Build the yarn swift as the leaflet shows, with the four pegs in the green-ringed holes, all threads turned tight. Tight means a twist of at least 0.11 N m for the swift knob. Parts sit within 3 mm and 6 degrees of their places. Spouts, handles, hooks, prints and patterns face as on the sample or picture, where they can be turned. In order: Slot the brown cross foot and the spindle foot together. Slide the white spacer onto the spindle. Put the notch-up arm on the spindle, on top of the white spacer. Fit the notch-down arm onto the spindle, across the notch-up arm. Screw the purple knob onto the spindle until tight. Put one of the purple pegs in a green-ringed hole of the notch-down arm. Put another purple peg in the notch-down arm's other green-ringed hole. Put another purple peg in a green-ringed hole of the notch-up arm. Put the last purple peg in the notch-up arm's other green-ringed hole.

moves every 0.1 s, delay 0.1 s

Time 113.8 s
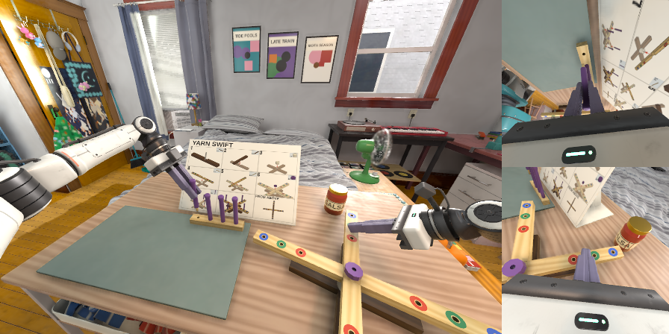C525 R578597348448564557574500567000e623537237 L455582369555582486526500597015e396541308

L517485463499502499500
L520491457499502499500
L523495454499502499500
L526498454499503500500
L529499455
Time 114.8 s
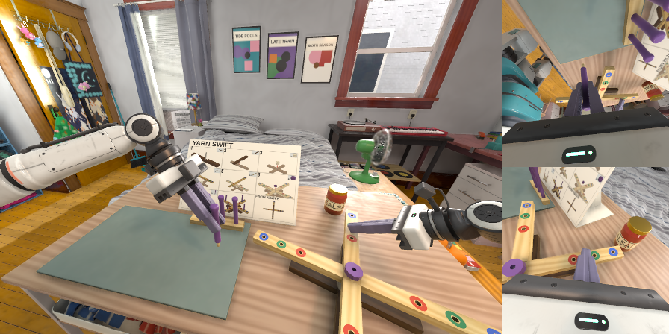C525 R578597348448564557574500567000e623537237 L484575324554582482532500595015e385540298

L539498464499503499500
L540498465
L540498465500502499500
L541498465e530490522
L541498466500502500500
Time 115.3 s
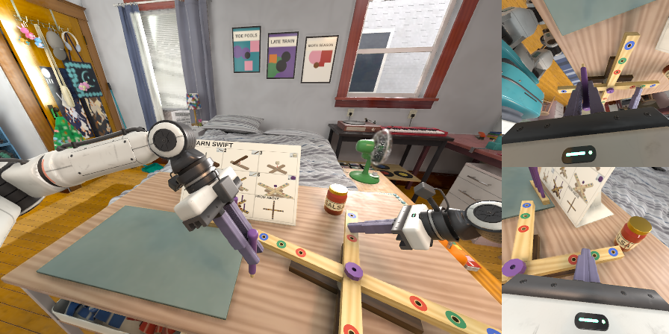C525 R578597348449564557574500567000e623537237 L506574304553582479536500593015e396538308

L541498466500502500500
L541499466499502499500
L540499466499502499500e545488517
L539499467500502499500e547485513
L537501470
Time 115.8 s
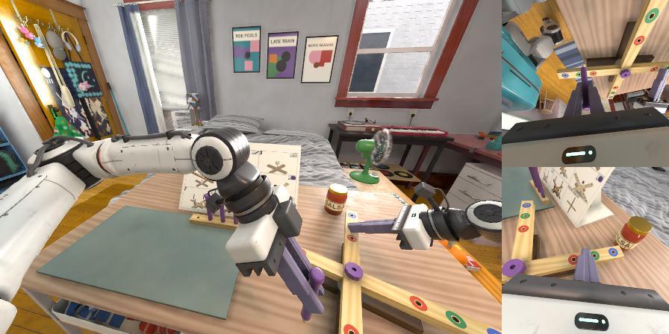C525 R578597347449564557574500567000e623537237 L529574285552582477540500592015e420531320

L530505475500501500500
L522507481
L514509488500501499500
L509509493
L505507497
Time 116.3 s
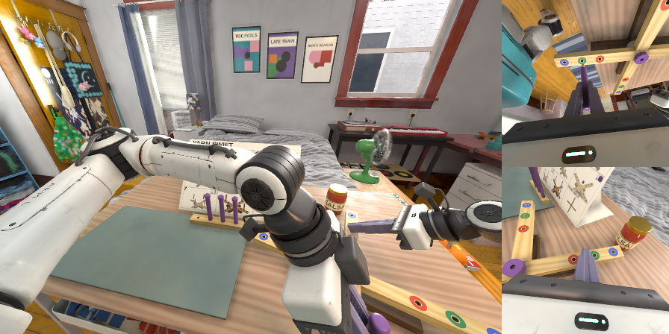C525 R578597348449564557574500567000e623537237 L542577274552582476542500591015e439528324

L502505499
L500503500
hold
hold
L500500500
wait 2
L499503500
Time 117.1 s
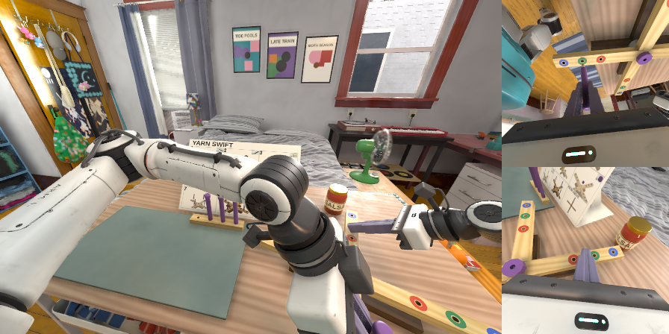C525 R578597348449564557574500567000e623537237 L543579273552582476542500591015e441529324

L498506500
R500501500 L499508500
L500508499
L500507499
L500506500
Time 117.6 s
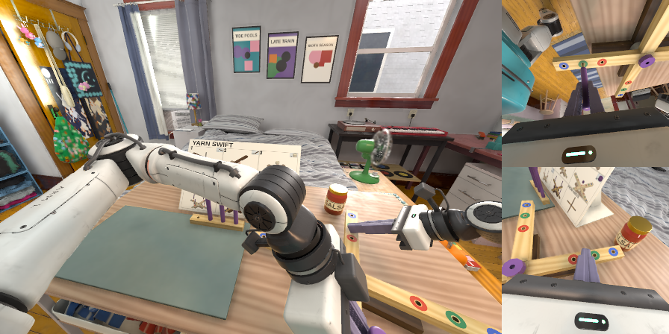C525 R578597348448564557574500567000e623537237 L543583273552582476542500591015e441530324

L499504500
hold
hold
L500502501
hold
R500504500 L500505500
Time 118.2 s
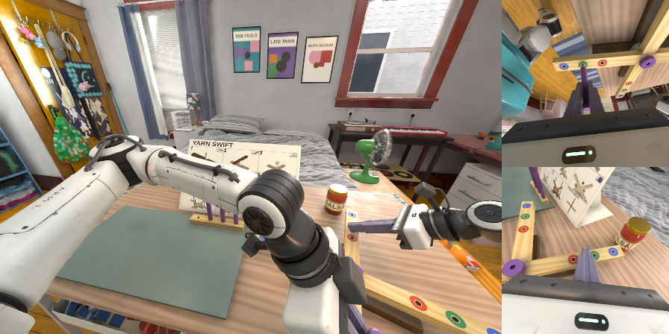C525 R578597348448564557574500567000e623537237 L543583273553582476542500591015e441531324

L500507500
R499506500 L501509500e502500500
L501511500
R499509500 L500513500
R500510500 L500513501
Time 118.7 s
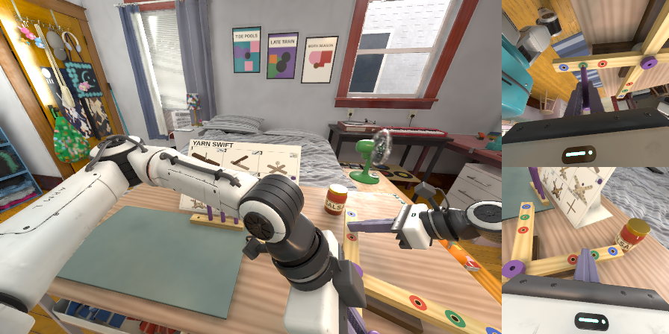C525 R578596348448563558574500567000e623537237 L543585273553581476542499591015e441532325

L500511501
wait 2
R500512499
hold
R500513499 L500510501
R500515500 L500512501
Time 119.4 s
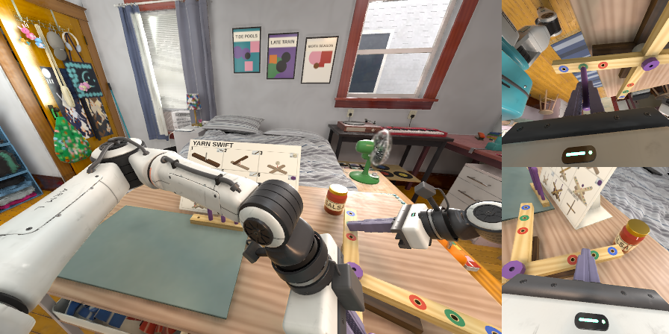C525 R577596349448562558575499567000e623538237 L543587273554581476542499591015e441532325

R499516500 L501513501
R499517500 L501513501
hold
hold
R501513497e498496504 L499508502
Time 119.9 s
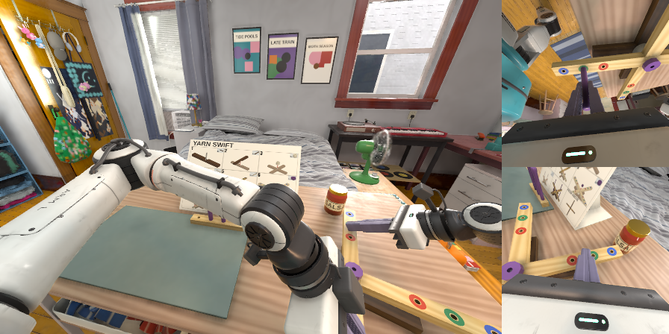C525 R577597350448562559575499567000e623538238 L544588273554581476542499591015e442533325

R502509496e499494501 L498505502
R502505497 L497503502
R501502497 L497501502500500502530
R501501498 L498500501
hold
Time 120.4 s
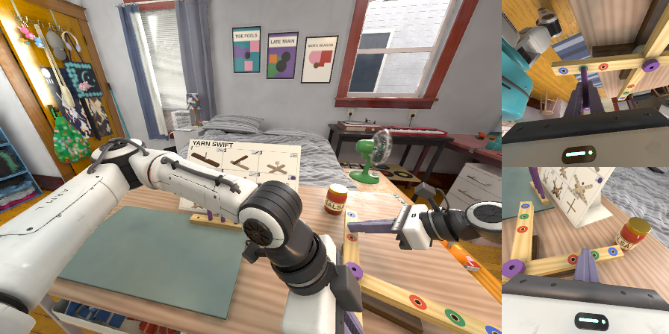C525 R577597348448563557574500567000e623536237 L543587273553581476542500591015e440533325

hold
hold
hold
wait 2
R500495500 L500496500
R499489499 L499490501
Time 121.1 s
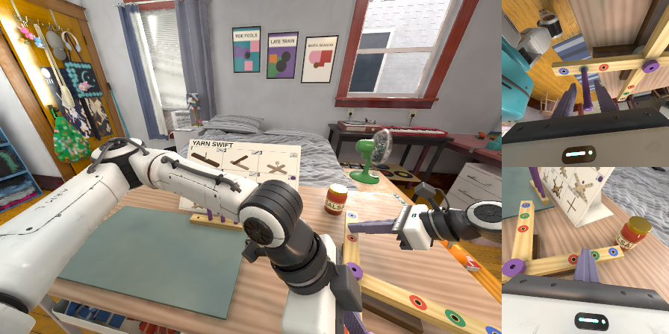C525 R578597347449564557574500567000e622536237 L542587273552582476542500591045e441533325

R498481494500499500500 L493485505
R497476485500498500500 L484483510500499500500
R492480470500496500500 L472486517
R488489455500493500500 L463490524500498500500
R486497448500492500500e513496463 L459494528e447506486
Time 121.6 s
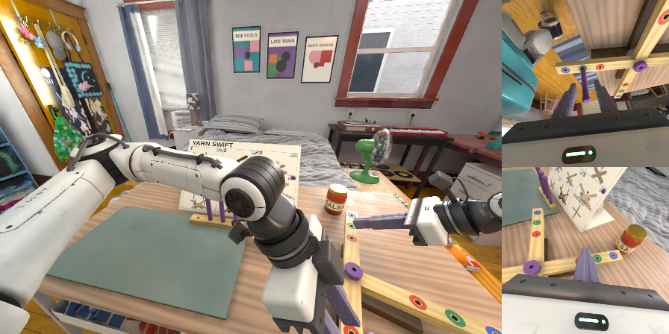C525 R576587340447564556572500569000e625531230 L535580278553582477541500591045e431531323

R485501447499492500500e511498463 L459496529500498501500e448506482
R483504447499492500500e509503464 L460497532500498501500e452509480
R481506448499492500500e507505465 L463497535500498500500e458510479
R477506450500491501500e505505468 L466498538500498500500e465508479
R473505452500491501500 L467498540500498501497
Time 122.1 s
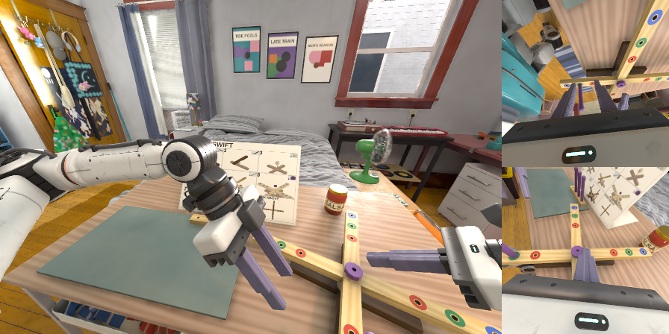C525 R567588312440564548562500578000e631531209 L513577295554582479537500593045e403536313

R468505455499492500500 L469497541500498501500
R465505460499492500500 L470497542500498501500
R466505468499493500500 L471497543500498501500
R471504476499495500500 L473497544500498500500
R479502485500496501500 L474497544501498500500
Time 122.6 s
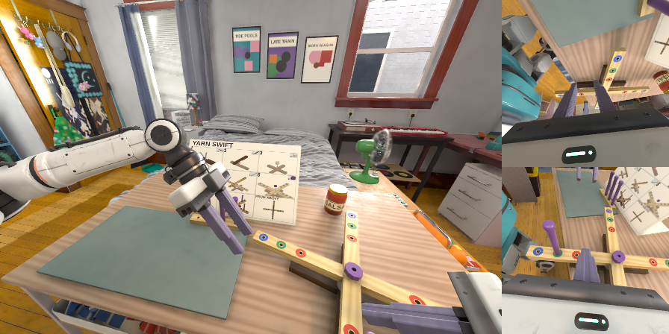C525 R551590289434564539550500586000e632533199 L496575318554582480534500594042e392539304

R486501492500497501500 L474497544501497501500
R493501496 L475497545e502496501
Re499495502 L475497545500498500500
L475496545501497500500
L475498544
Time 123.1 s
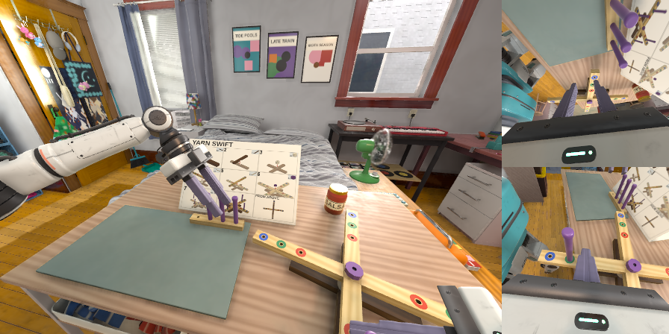C525 R544590284432564536547500588000e632532200 L481573342555582482530501595042e392538304

L475500544501498501500
L476502542500497501500
L480506536
L485509527501498500500
L492511516
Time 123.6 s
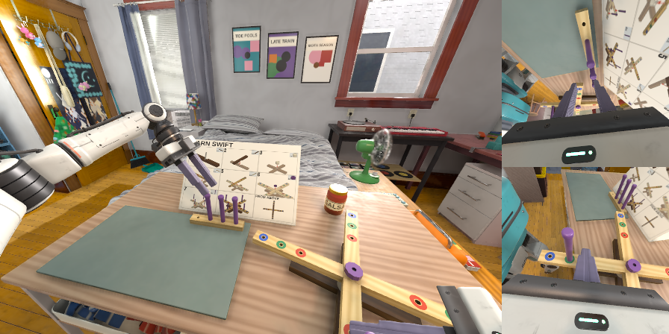C525 R544590284432564536547500588000e632531200 L468573365555582484527501596042e399538310

L497511506
hold
L500502500
hold
hold
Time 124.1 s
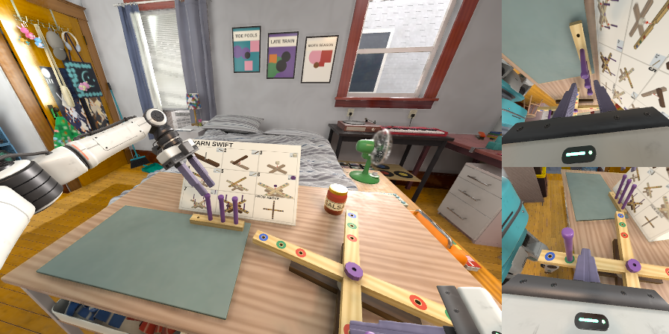C525 R544590284432564536547500588000e632531200 L466577369556582485526500597042e400539311

L500505501
L501511501
L501522501
L500530500
L499534500
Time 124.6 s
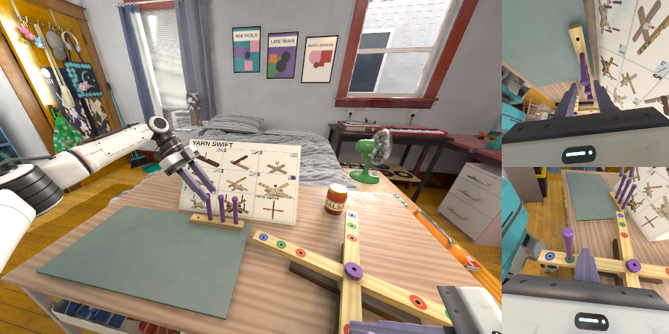C525 R544591284432564536547500588000e632531200 L466584369556582485526500597042e400541311

L500533500
L500525500
L500515500
L500506500
L500502500e500496501
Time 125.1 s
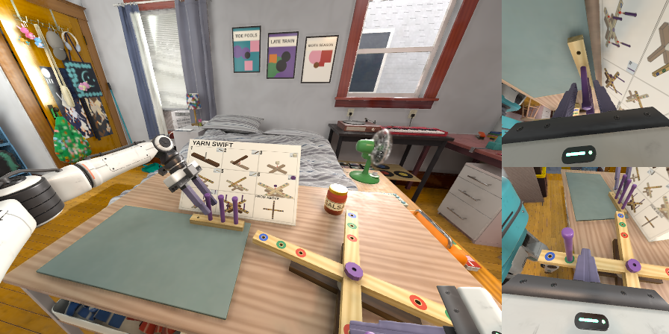C525 R544590284432564536547500588000e632531200 L466597369556582485526500597042e399546310

hold
L500499500500500501466
hold
L500500500500500500500
hold
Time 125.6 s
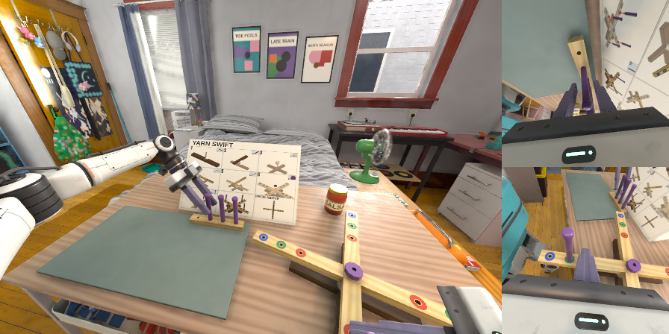C525 R544590284432564536547500588000e632531200 L466597369555582485526500597042e399545310

hold
hold
hold
hold
R500503500 L500495500
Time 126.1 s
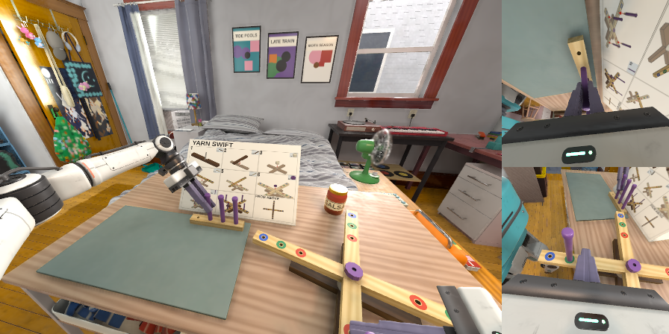C525 R544590284432564536547500588000e632531200 L466598369555582485526500597014e399545310

R500507500 L500489500
R500511500 L500481500
R500513500500501499500 L500476500
R500511500 L500473500
R499508500500500500500 L501472500
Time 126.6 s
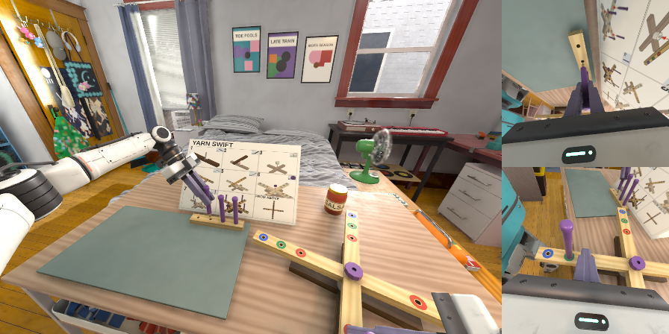C525 R544595284433564536547500588000e632532201 L466589369555582485526500597015e399543310

R500504500 L502471499
L503471498
L505470495500499500500
L508469492500498500500
L513471486500497500500e495489495
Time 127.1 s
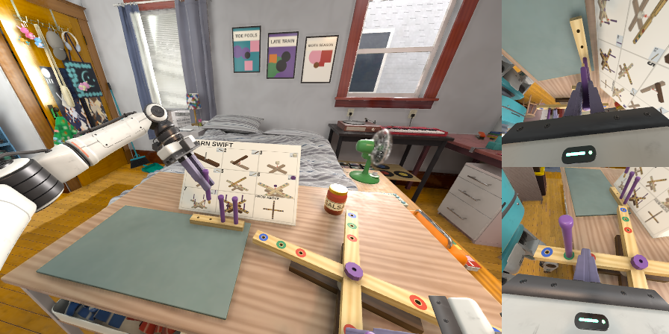C525 R544597284432564536547500588000e632533201 L468572368555582486524500597015e400538311

L520475480500496500500
L526483473499494499500
L531490469499493499500
L535497468499492500500
L539502469500491500500
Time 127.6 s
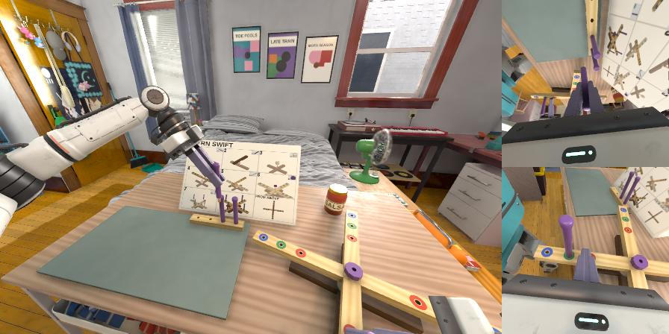C525 R544597284432564536547500588000e632533201 L481562354556582492513500599015e396535308

L542505473500490499500e502497501
L546505479499490499500e510494507
L549505486499490500500e520494514
L551506492500490500500e527493517
L551506497500489499500e531491517
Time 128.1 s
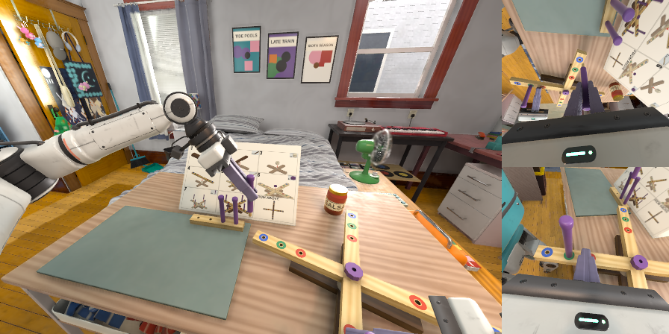C525 R544597284432564536547500588000e632533201 L506565343557582503494500600015e401533311

L551505500500489499500
L551505503500489500500
L551505507500489500500
L551505508501490499500
L550505509501490499500
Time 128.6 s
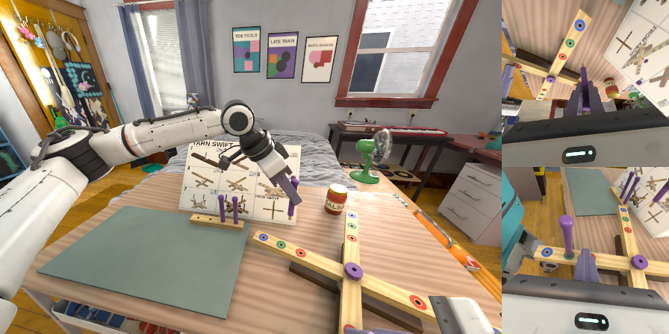C525 R544597284433564536547500588000e632533201 L534568344555582514475500597015e422528321

L550505510500489500500e551491505
L551505510500489500500e553490501
L551504510501489500500
L549505510501489500500
L547507510501490499500
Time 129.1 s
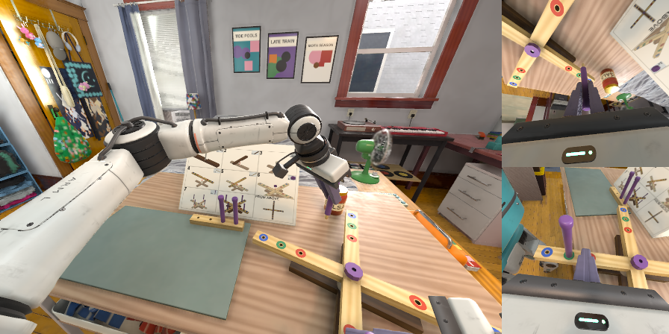C525 R544597284433564536547500588000e632533201 L563571349551583525456500590015e451524323

L544509509501491499500
L535510508500492500500
L526511506500494500500
L516512505501496499500
L509511503
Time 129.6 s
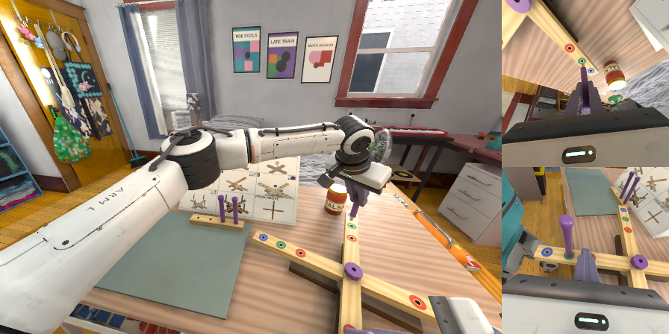C525 R544597284433564536547500588000e632533201 L582576353547582532444500583015e476527317

L505508501500499500500
L502505501
L500502501
hold
hold
hold
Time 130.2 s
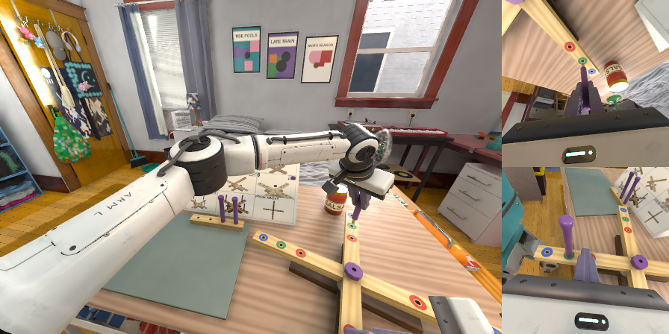C525 R544597284432564536547500588000e632533201 L584579353547582533442500582015e480529316

L500500500
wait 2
L500503500e499499500
L500506500e499499500
R500501500 L499508500
L500508500
L500508500
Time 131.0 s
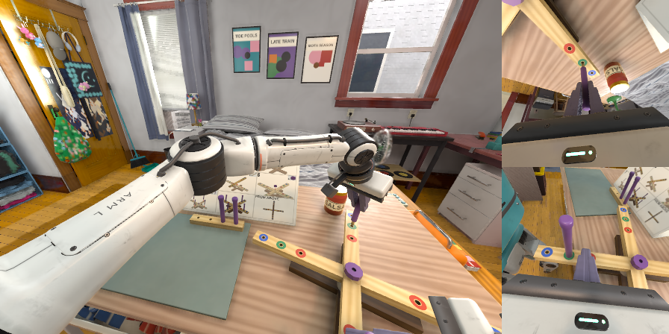C525 R544597284432564536547500588000e632533201 L584581353547582533443500582015e479529316

L500506500
hold
hold
hold
R499502500 L500505500
R499503500 L500508501
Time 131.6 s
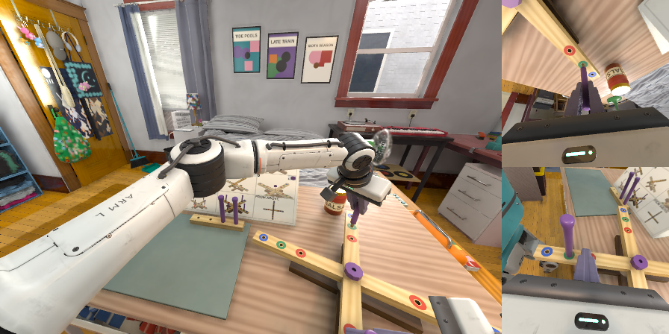C525 R544597284432564536547500588000e632533201 L584583353547582533443500582015e479530316

R499504500 L500511501
R500505500 L500513501
R500507500 L500514501
R500508500 L500514501
L500513501
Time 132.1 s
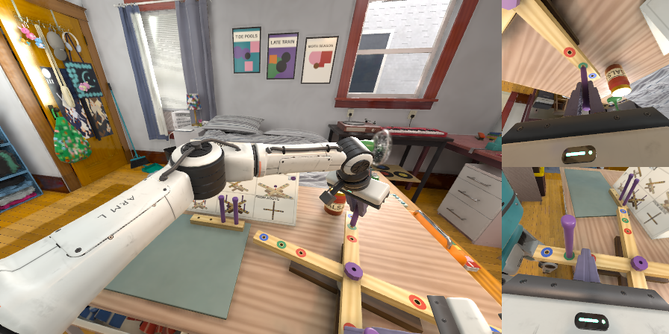C525 R543597285432563537548499588000e632534202 L585586354548581533443500582015e479532317

hold
hold
hold
R500509500 L501511502
R499511500 L501513503
R500511500 L501513503
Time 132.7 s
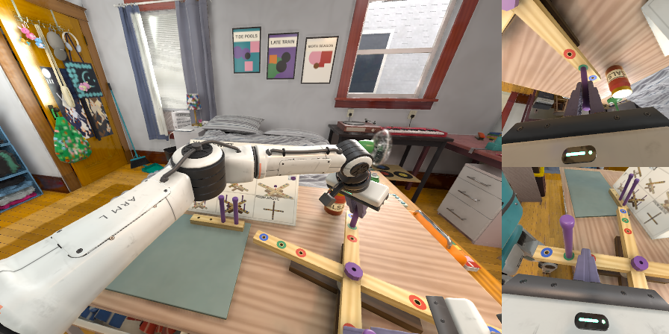C525 R543598285432563537548499588000e632534203 L585587354547582533443500582015e480532317

L501512503
hold
hold
R502508499 L500509502
R503505498 L499506502
R503502498 L499504501
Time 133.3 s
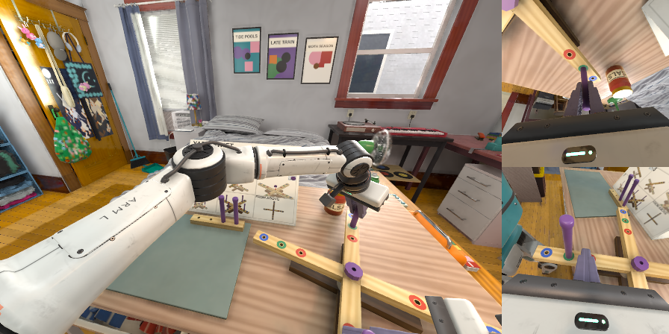C525 R543597285432563537548499588000e632534203 L585587354548582533443500582015e480533317

R502500498 L498501501500500501530
R501499499
L499500500
hold
hold
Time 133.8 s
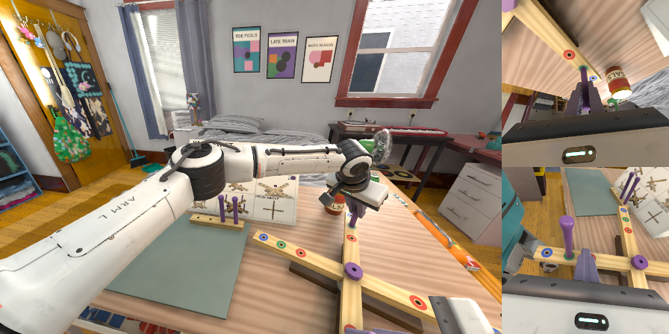C525 R544597284432564536547500588000e632533201 L584587353547582533443500582015e479532317

hold
hold
hold
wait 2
R500496500 L500495500
R502490500500500500510 L499490499
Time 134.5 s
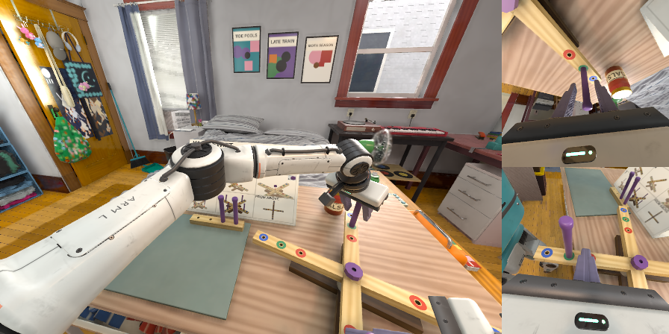C525 R544597284432564536547500588000e632533201 L584587353547582533443500582045e479532317

R513487501500500500508 L492485494500501499500
R525487502500500500517 L482483489500503499500e475485508
R538491502 L469486482500505499500
R548496503500500500528 L460491475500507499500
R551499503 L455494474500508499500
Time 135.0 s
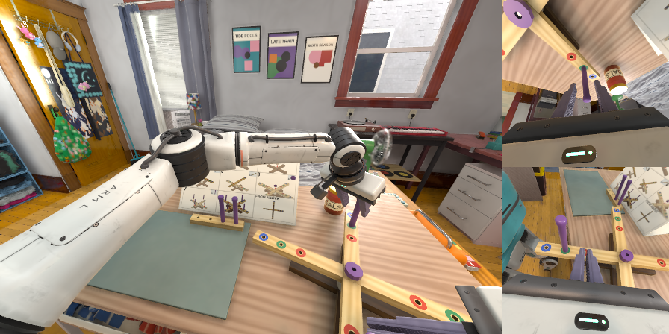C525 R554591285433564536547500588006e632535194 L576579348549581531446500584045e468526320

R552500504500500500533 L453496476500508499500
R553501504 L451496483500509499500e445500504
R553501504500500500510 L450496491500510499500e443503500
R552501503 L449497500500510499500e442508496
R550501503500500499508 L448497506500510499497e442510491
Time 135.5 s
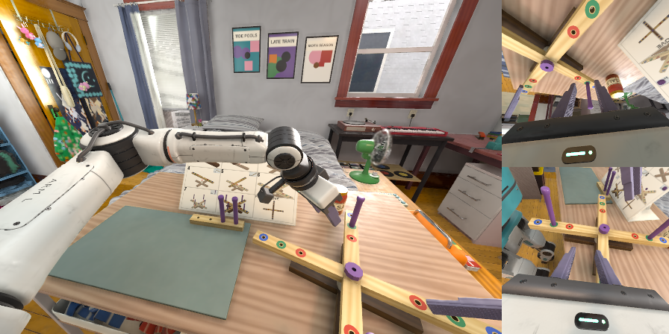C525 R583591287432564537547500588049e632538188 L550576338556579524460500592045e437526323

R544501504 L449497512500510499500
R536501503e501496511 L451496517500510499500
R525501502 L452497520500510499500
R515500502 L452496522500509498500
R507501501 L453496524500509498500
